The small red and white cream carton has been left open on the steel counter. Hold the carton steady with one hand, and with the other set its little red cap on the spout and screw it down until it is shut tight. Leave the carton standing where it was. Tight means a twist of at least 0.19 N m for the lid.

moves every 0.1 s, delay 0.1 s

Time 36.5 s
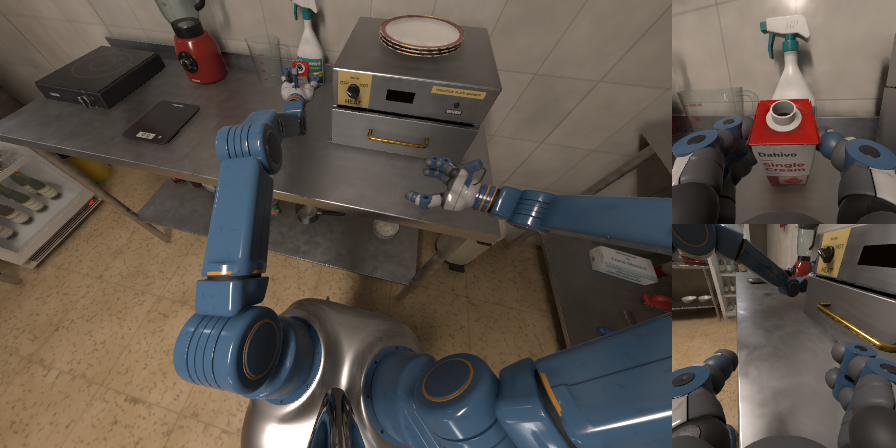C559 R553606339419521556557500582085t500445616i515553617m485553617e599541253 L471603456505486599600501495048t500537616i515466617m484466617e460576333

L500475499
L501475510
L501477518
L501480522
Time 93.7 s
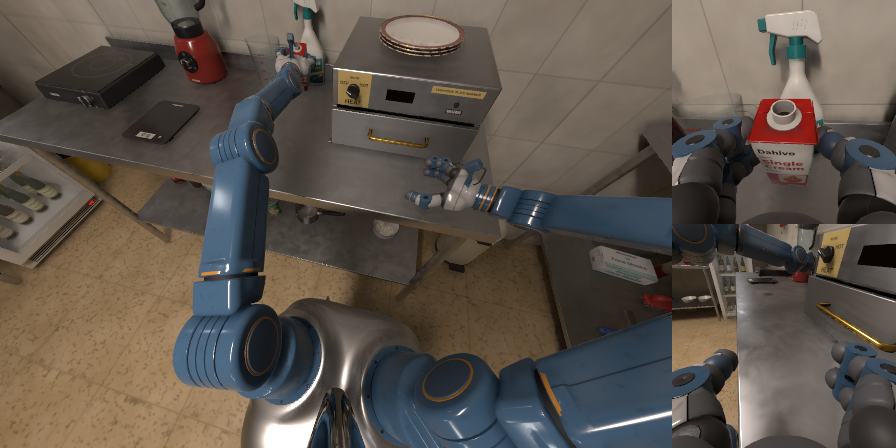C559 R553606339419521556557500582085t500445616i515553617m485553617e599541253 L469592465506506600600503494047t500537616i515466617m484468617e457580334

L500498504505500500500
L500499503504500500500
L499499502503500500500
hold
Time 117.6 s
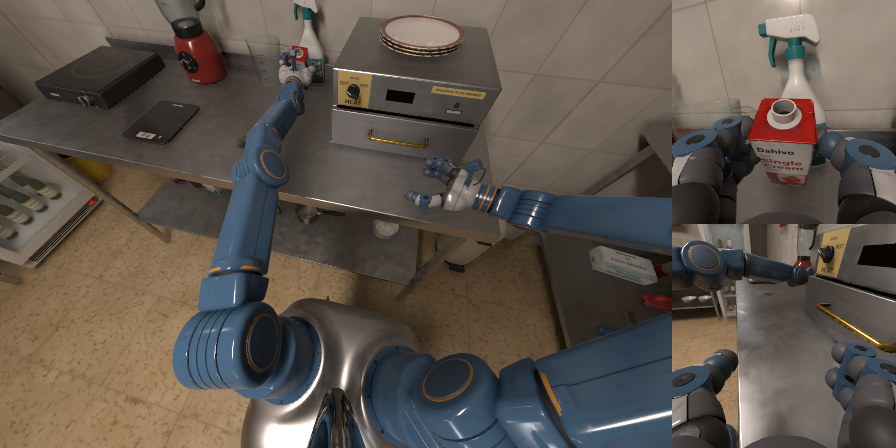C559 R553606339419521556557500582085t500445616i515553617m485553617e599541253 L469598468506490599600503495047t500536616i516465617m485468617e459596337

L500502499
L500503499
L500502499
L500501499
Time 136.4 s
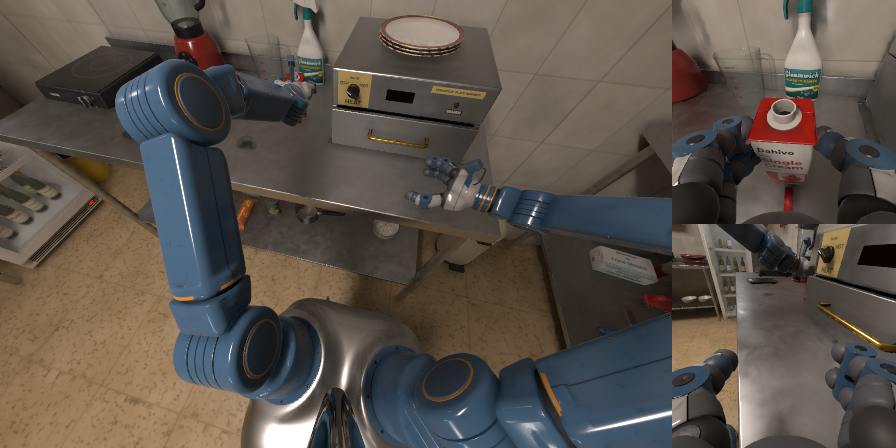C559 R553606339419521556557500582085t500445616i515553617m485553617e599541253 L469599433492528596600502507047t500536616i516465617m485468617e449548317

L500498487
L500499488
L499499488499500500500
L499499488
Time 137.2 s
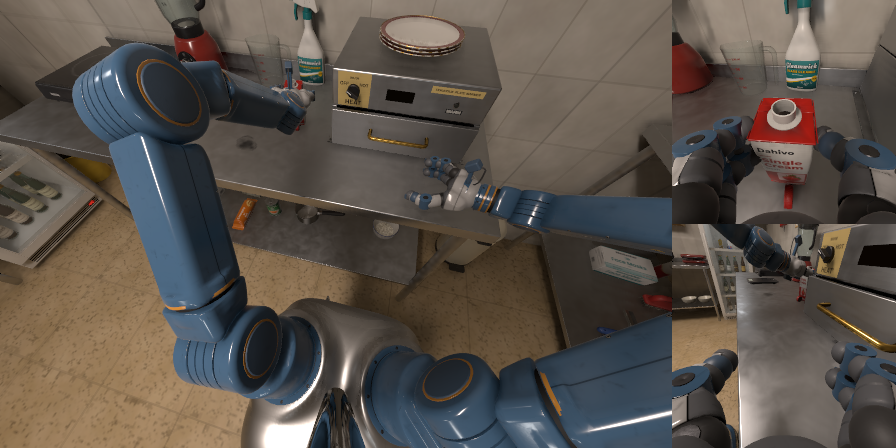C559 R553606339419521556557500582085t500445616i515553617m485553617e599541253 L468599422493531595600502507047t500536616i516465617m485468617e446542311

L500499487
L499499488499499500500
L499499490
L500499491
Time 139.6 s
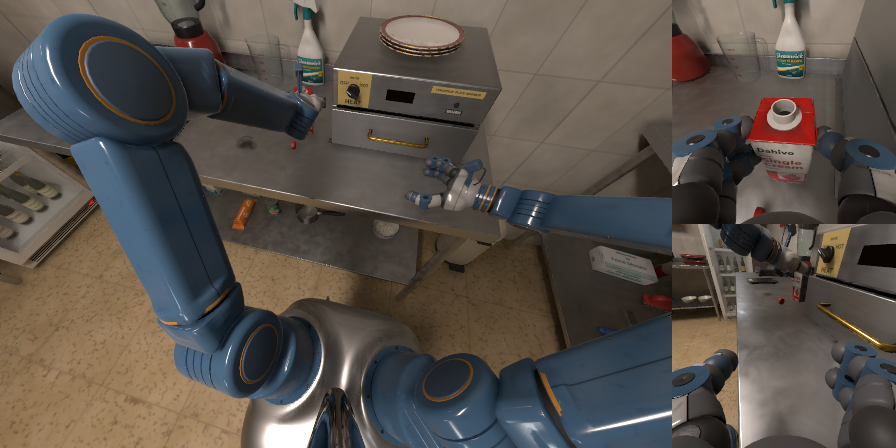C559 R553606339419521556557500582085t500445616i515553617m485553617e599541253 L477596404493538592600502506047t500536616i516465617m485468617e446532299

L498500460
L497499461
L498499467
L498499475
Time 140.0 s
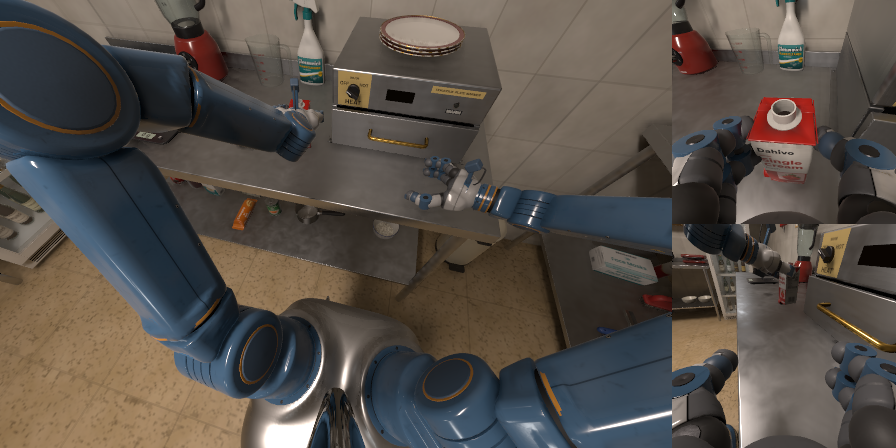C559 R553606339419521556557500582085t500445616i515553617m485553617e599541253 L476596389494538592600502506047t500536616i516465617m485468617e443528291

L496499484
L494499492
L493500496
L493500498
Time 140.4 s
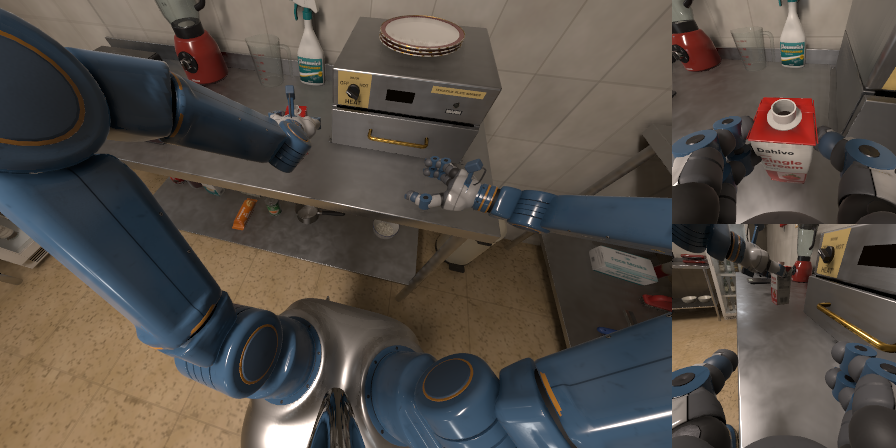C559 R553606339419521556557500582085t500445616i515553617m485553617e599541253 L474596383494538592600502506047t500536616i516465617m485468617e441526286

L493499499m500503499
L493499500
L494499500
L495498500
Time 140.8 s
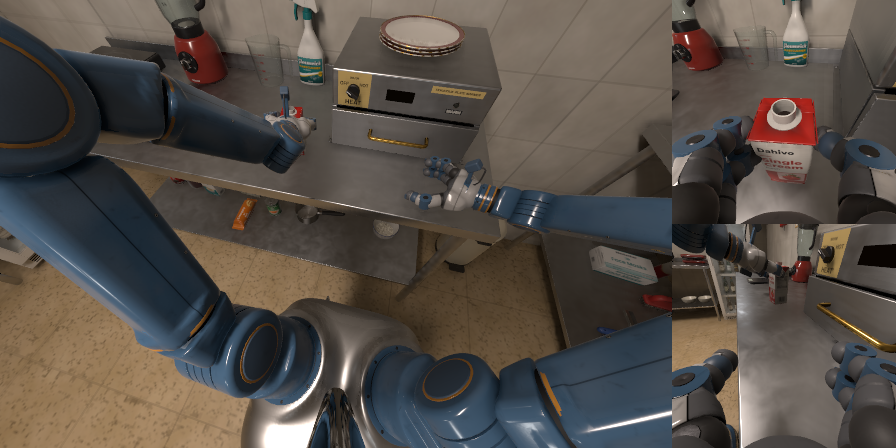C559 R553606339419521556557500582085t500445616i515553617m485553617e599541253 L471596383494538592600502506047t500536616i516465617m485468617e440526284

L498496501
L502494502
L507492504
L511489505
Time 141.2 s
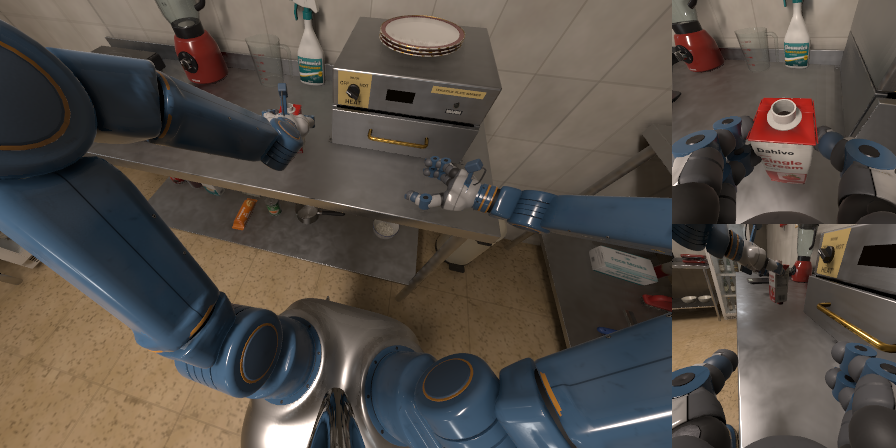C559 R553606339419521556557500582085t500445616i515553617m485553617e599541253 L471594384493538592600502506047t500536616i516465617m485468617e440526284

L511490505
L509492505
L506495503
hold
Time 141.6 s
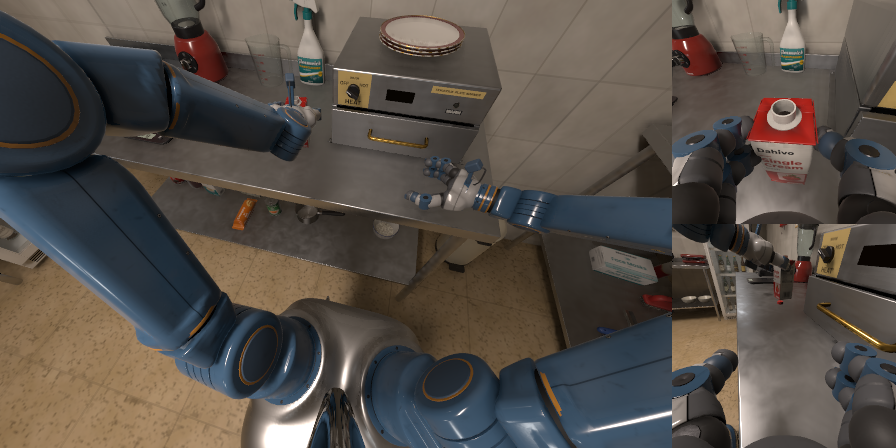C559 R553606339419521556557500582085t500445616i515553617m485553617e599541253 L475591387494538592600502506047t500536616i516465617m485468617e441526285

L500499499
hold
hold
hold
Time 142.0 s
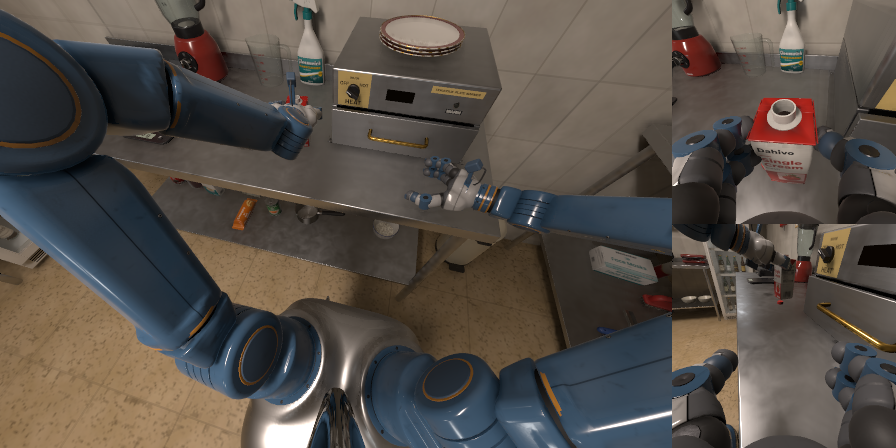C559 R553606339419521556557500582085t500445616i515553617m485553617e599541253 L475591387494538592600502506047t500536616i516465617m485468617e441526285

hold
hold
R500500500e502499502 Le501497502
Re503497503 Le501494504
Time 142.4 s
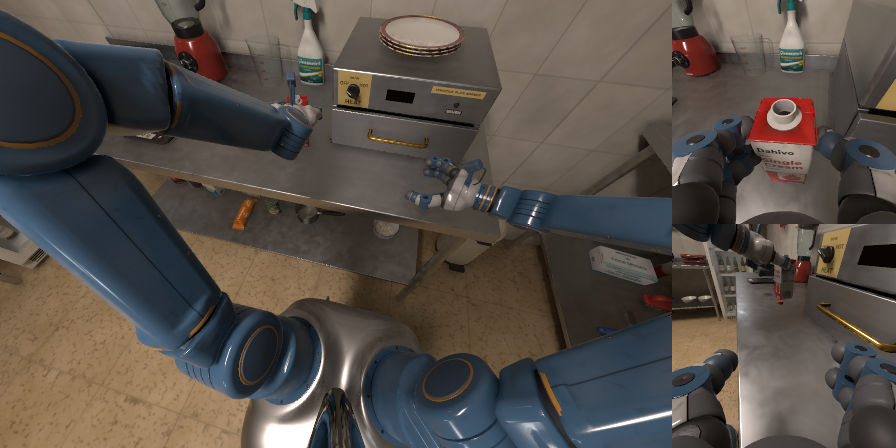C559 R553606339419521556557500582085t500445616i515553617m485553617e599541253 L475591387494538592600502506047t500536616i516465617m485468617e441526285

Re504497504 Le501493505
R500501499e505497504 Le501493506
Re505496505 L499500500e501492507
Re506495506 Le502491508
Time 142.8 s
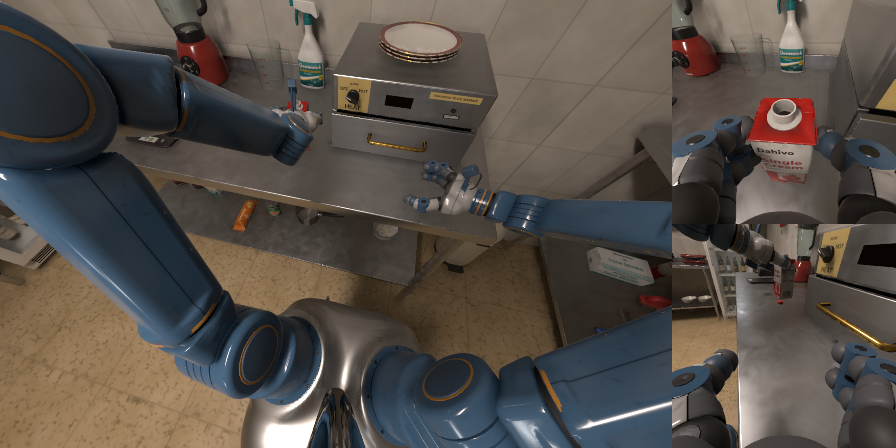C559 R553610339420521556557500582085t500445616i515553617m485553617e601544255 L475595387494538592600502506047t500536616i516465617m485468617e442527287

Re507495506 L500500499e502489509
Re507495507 Le502489510
Re507495507 Le502488512
Re508495508 Le503488513
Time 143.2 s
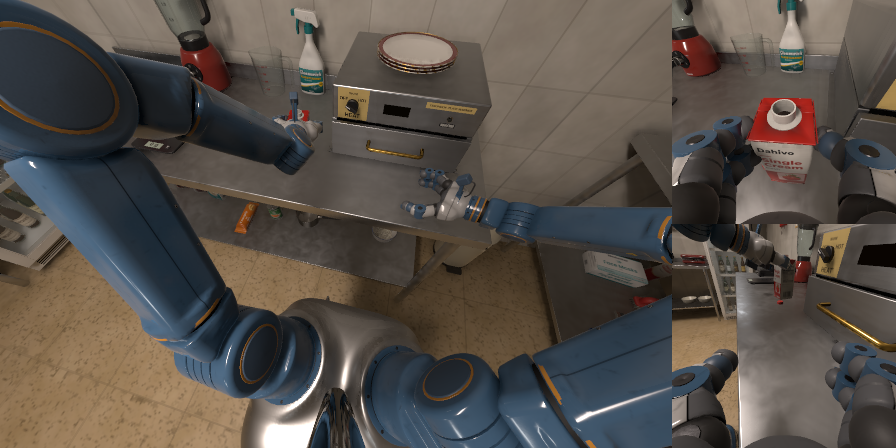C559 R553618339419520556557500582085t500445616i515553617m485553617e604549258 L475603387494538592600502506047t500536616i516465617m485468617e443529292

Re508495508 Le503487514
Re508495508 Le503488515
Re508495508 Le503488515
Re508496508 Le503489515
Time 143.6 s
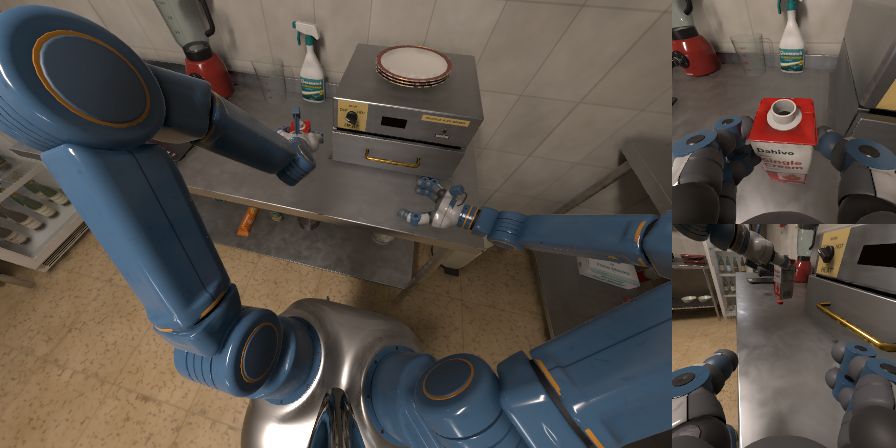C559 R553626339419521556557500582085t500445616i515553617m485553617e607555261 L475610387494538592600502506047t500536616i516465617m485468617e444533297

Re507496508 Le503489515
Re507496507 Le503490515
Re507496507 Le503491515
Re506497507 Le502491515
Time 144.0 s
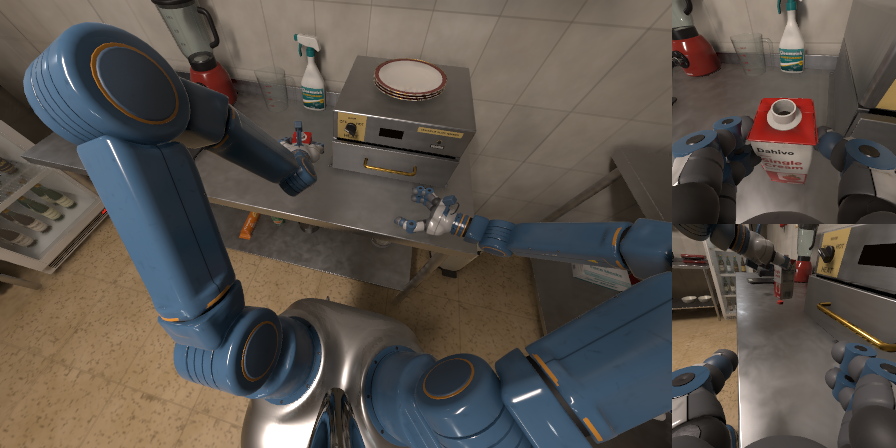C559 R553635339419521556557500582085t500445616i515553617m485553617e610562264 L475619387494538592600502506047t500536616i516465617m485468617e445537304

Re506497507 Le502492515
Re505497507 Le503492515
Re505497506 Le503492514
Re504497506 Le503493514
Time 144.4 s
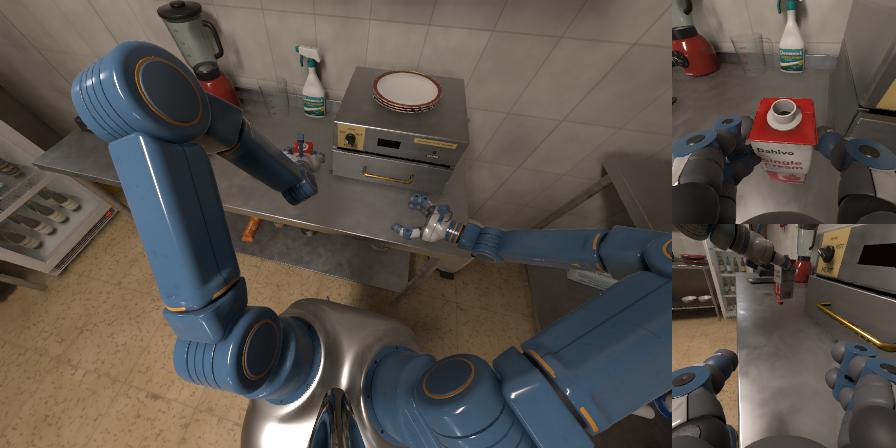C559 R553644339419520556557500582085t500445616i515553617m485553617e613569267 L475628386494538592600502506047t500536616i516465617m485468617e447542310

Re504497506 Le503494514
Re504497506 Le503494513
Re503497505 Le502494513
Re503497505 Le502495513
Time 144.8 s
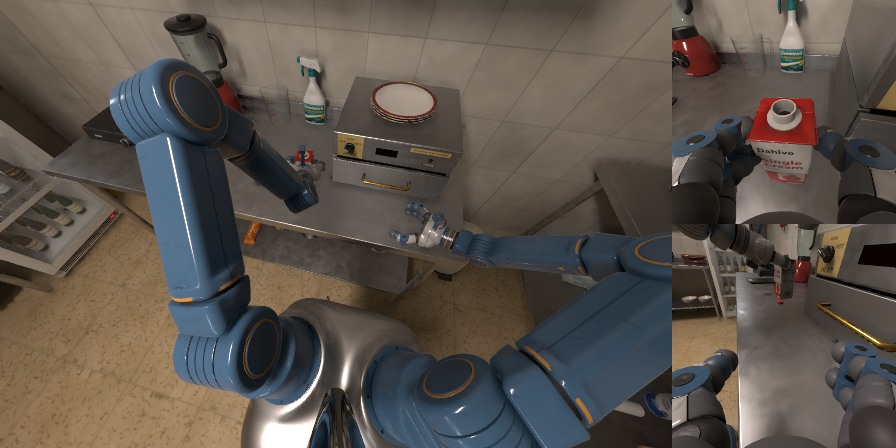C559 R553652339419520556557500582085t500445616i515553617m485553617e615577270 L475637387493538592600502506047t500536616i516465617m485468617e448548316

R500499499e503497504 L500499499500500500500e503495512
Re502498504 L500499499e502496510
Re501498503 Le502497508
Re501498502 Le502497506
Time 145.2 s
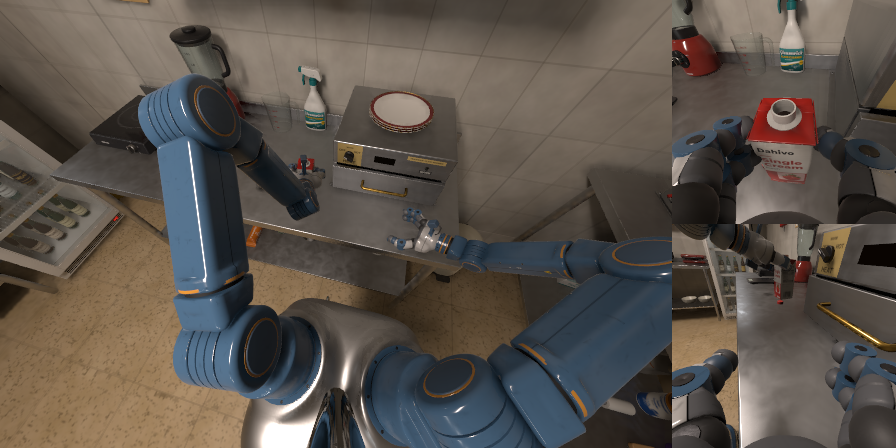C559 R553661339419521556557500582085t500445616i515553617m485553617e616584272 L475645387493538592600502506047t500536616i516465617m485468617e449554322

Re501498502 Le501497505
hold
Re500499501 L500498499e500498502
Le500499502
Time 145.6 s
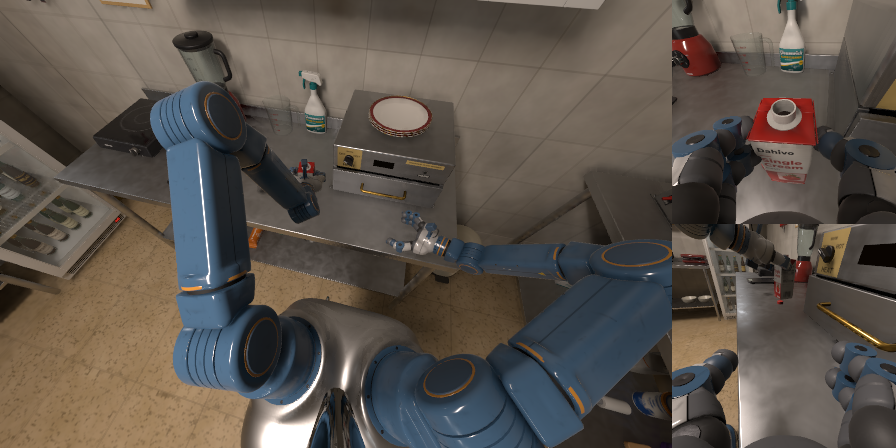C559 R553664339419521556557500582085t500445616i515553617m485553617e616587273 L475649386493538592600502506047t500536616i516465617m485468617e450557324

R500498500
hold
hold
L502498492500502500500
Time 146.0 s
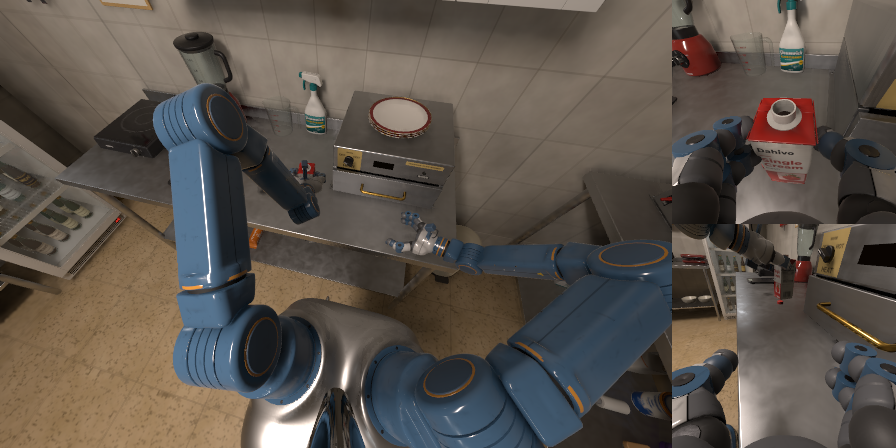C559 R553665339419521556557500582085t500445616i515553617m485553617e616588273 L475650386493538592600502506047t500536616i516465617m485468617e450558324

L505498484500505500500
L512499476500509500500
L519499473499511500500
L524500473499512500500
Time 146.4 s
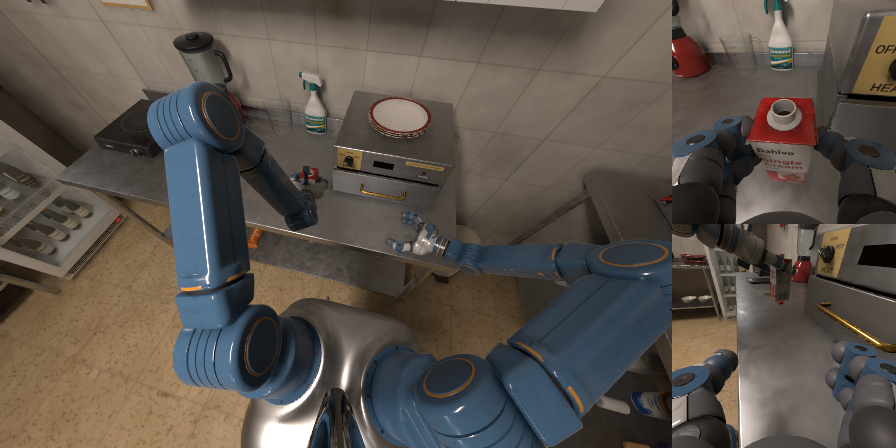C559 R553665339419521556557500582085t500445616i515553617m485553617e616588273 L480650377504539592600502494047t500536616i516465617m485468617e449556323

L528500476500512500500
L530501478500512500500
L531500480500513500500
L532501482501513500500
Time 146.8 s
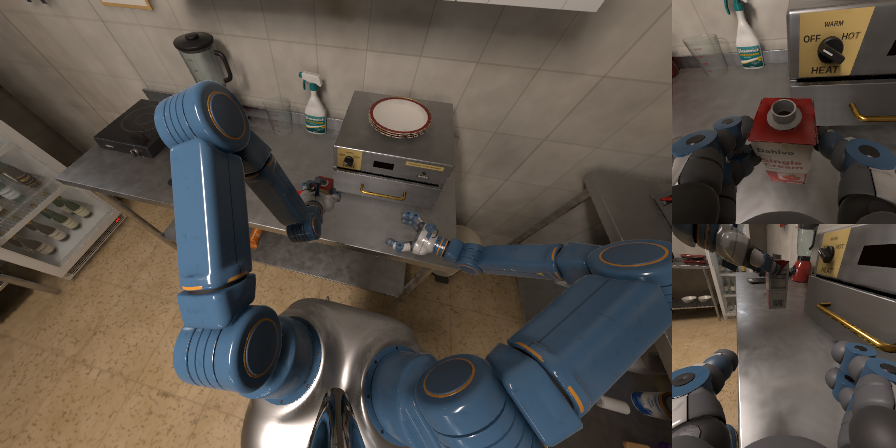C559 R553665339419521556557500582085t500445616i515553617m485553617e616588273 L491650369519539590598502478047t500536616i516465617m485468617e451557324

L532501484501512499500
L533503485501512499500
L533504486501512500500
L533507487501509500500
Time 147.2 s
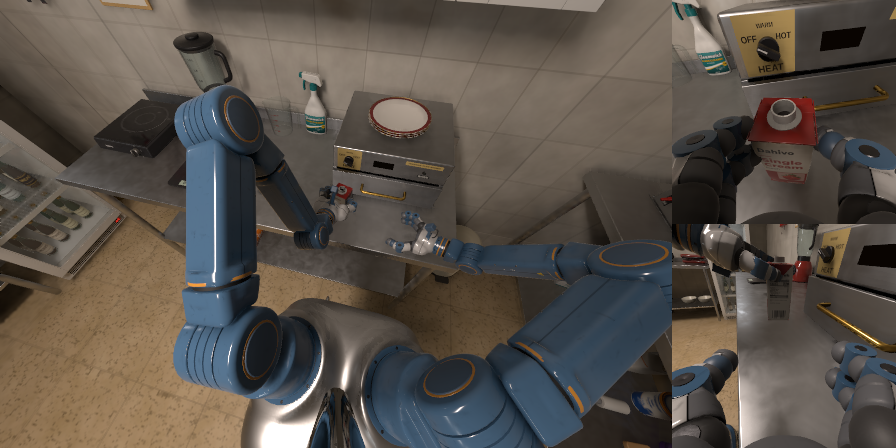C559 R553665339420521556557500582085t500445616i515553617m485553617e616588273 L507652361538538584591503458047t500536616i516465617m485468617e457560326

L531510489500505499500
L522515492
L512517496500501500500
L505513498
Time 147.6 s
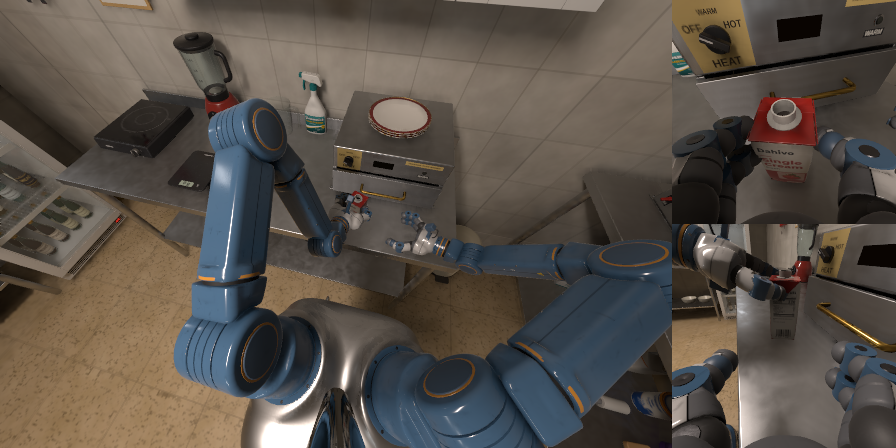C559 R553665339420521556557500582085t500445616i515553617m485553617e616588273 L516657358542538583589502454047t500536616i516465617m485468617e464566329

L501506499e506506502
hold
L500500499t500493498i499508498m500502500
Lt500498499i499503499m500501500
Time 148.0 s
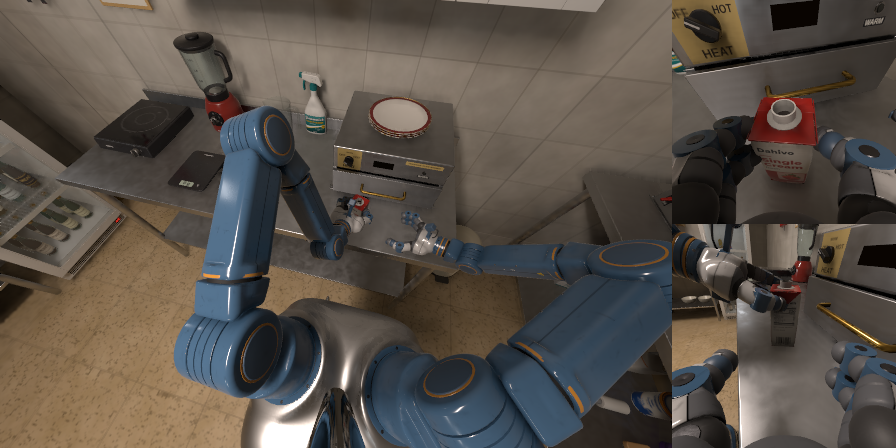C559 R553665339419521556557500582085t500445616i515553617m485553617e616588273 L517660358542538583589502454047t500536616i516465617m485468617e466570331

L499500500t500501500i500499500m500499500
Lt500502500m500499500
Lt500502500i500498500m500498500
Lt500502500i499498500m500497500
